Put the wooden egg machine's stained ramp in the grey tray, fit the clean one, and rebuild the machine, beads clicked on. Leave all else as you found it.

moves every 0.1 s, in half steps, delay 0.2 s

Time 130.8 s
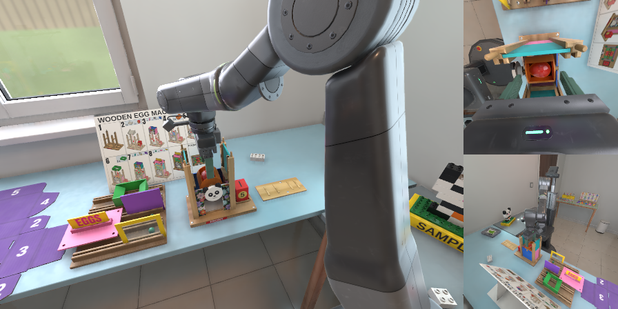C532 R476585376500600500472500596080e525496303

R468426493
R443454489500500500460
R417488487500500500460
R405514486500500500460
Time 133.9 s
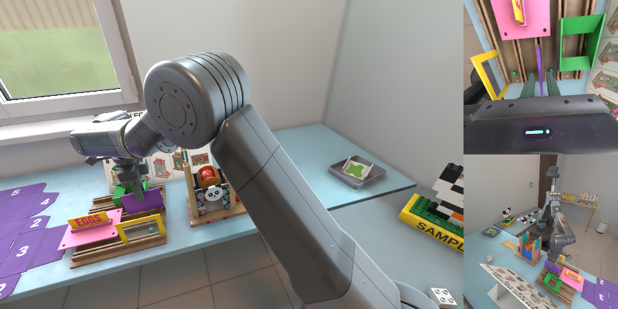C532 R423613368500600500472500596023e487519312

hold
hold
hold
R504472500
R506442500
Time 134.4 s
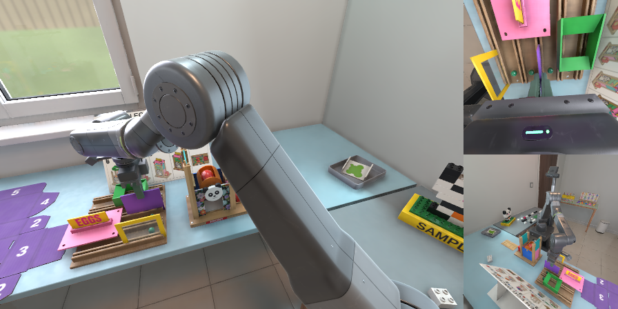C532 R423613368500600500472500596003e487519312

R514414503
R522402506
R529394508500500498500
R535394511
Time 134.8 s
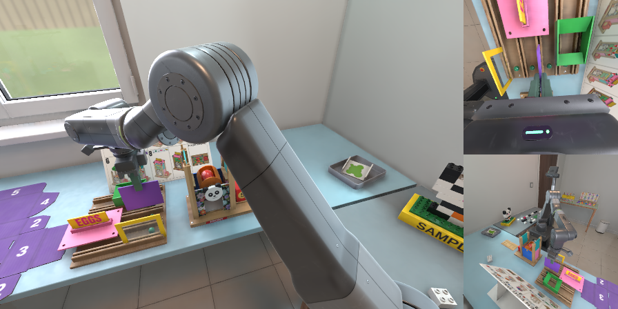C532 R425600369500600500472500596003e493514310

R537394511502500498500
R537394511502500498500
R535396511
R535396511500500496500
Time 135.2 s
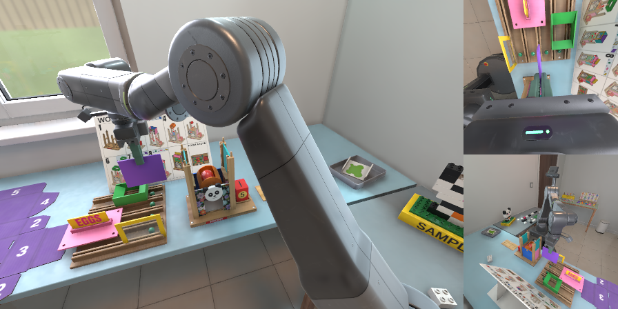C532 R432574372501600501472500596003e500509308

R535400511
R533410509500500498500
R529432508
R529454508
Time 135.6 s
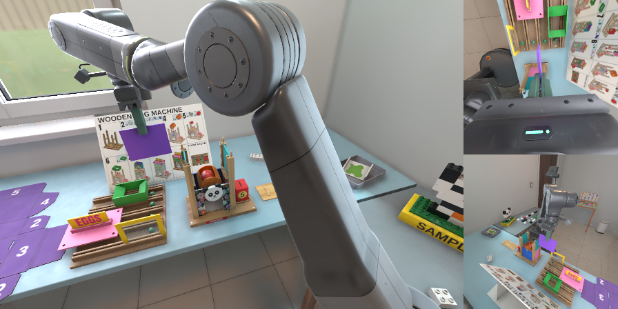C532 R439556374503600501472500596003e503507309

R537480511500500498500
R553500516
R576512524
R596516530502500498500
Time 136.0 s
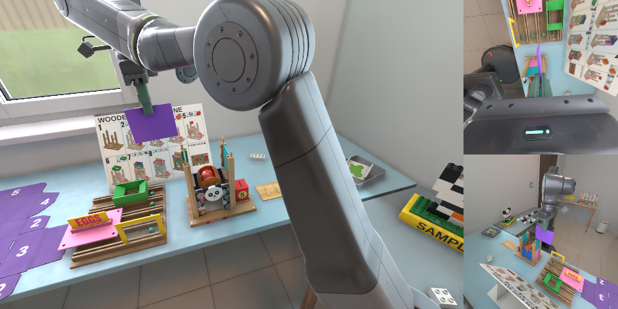C532 R446548376504600501472500596003e507505309

R598518530
R588516529500500498500
R567514521500500498500
R543512513
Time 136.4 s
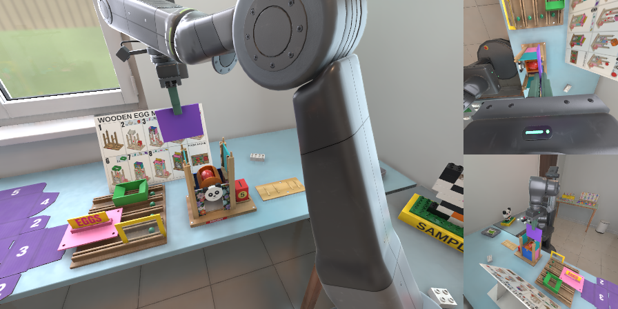C532 R467552384505600501472500596003e518500308

R522506504
hold
hold
hold
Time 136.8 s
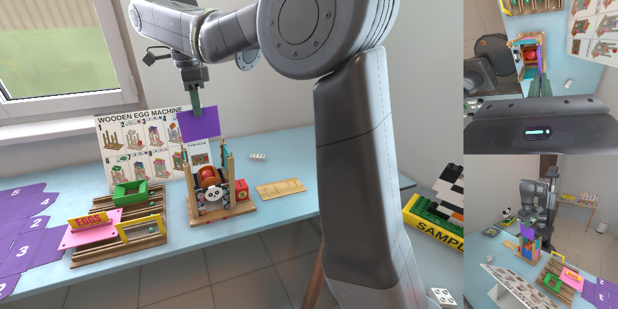C532 R473554386506600502472500596003e521499308

R502512500
R502526500
R502528498
R502518496
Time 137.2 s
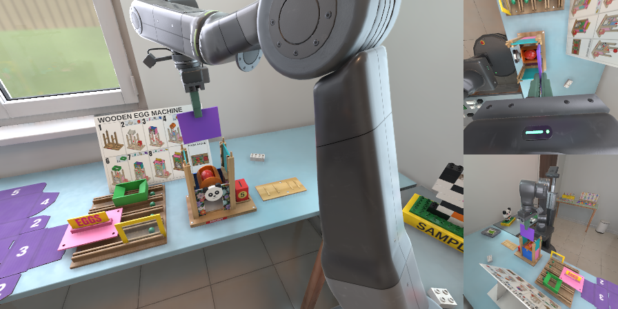C532 R472557386506600502472500596003e520499308

R500510496
R496504498
R500504498500500502500
R504506498498500506500
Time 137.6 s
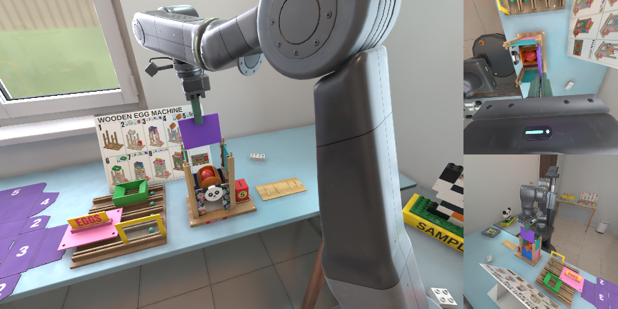C532 R472560386506600502472500596003e520499308

R506506498497500510500
R506506498497500510500
hold
hold
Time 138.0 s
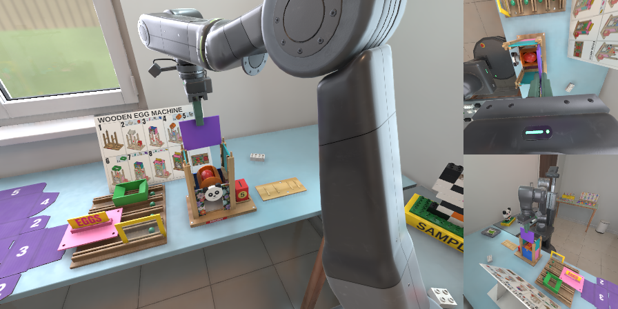C532 R473562386501600500472500596003e522498308

hold
R500518498
R502540498
R502558500
